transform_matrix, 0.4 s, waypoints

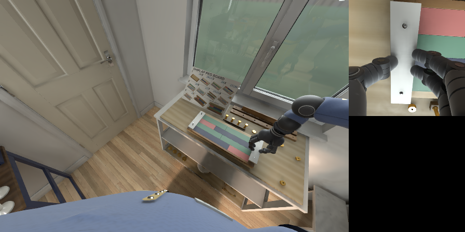R 552 -414 833, 0 0 -100, 41 91 0, 21, tips 0 -26 177, 15 17 178, -15 17 179. Base. Camera 130 10 1516, 63 15 -76, 23 -97 -1
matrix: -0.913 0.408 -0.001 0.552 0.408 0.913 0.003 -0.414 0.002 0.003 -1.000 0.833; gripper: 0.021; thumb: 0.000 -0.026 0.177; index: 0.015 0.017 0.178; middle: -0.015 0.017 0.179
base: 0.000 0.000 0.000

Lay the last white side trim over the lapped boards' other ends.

matrix: -0.913 0.408 0.001 0.552 0.408 0.913 0.003 -0.415 0.000 0.003 -1.000 0.812; gripper: 0.006; thumb: 0.000 -0.015 0.173; index: 0.015 0.009 0.176; middle: -0.015 0.009 0.175
